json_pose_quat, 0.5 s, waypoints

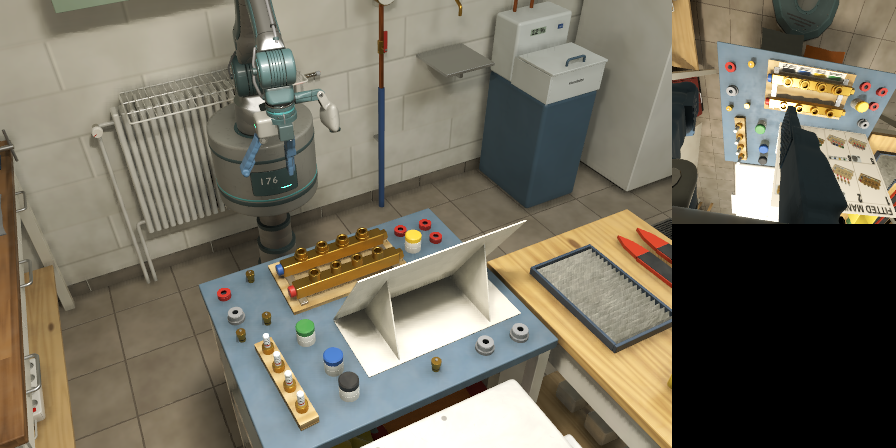R 539 -19 1204, 0 0 -100, 0 100 0, 90. Base. Camera 1707 -218 1973, -75 20 -63, 29 95 -5
{"arm": {"position": [0.539, -0.019, 1.204], "rotation": [0.000, 0.000, 1.000, -0.001], "gripper": 0.090}, "base": [0.000, 0.000, 0.000]}

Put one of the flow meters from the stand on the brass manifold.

{"arm": {"position": [0.543, -0.022, 1.203], "rotation": [-0.001, 0.000, 1.000, 0.000]}, "base": [0.082, -0.072, 0.076]}
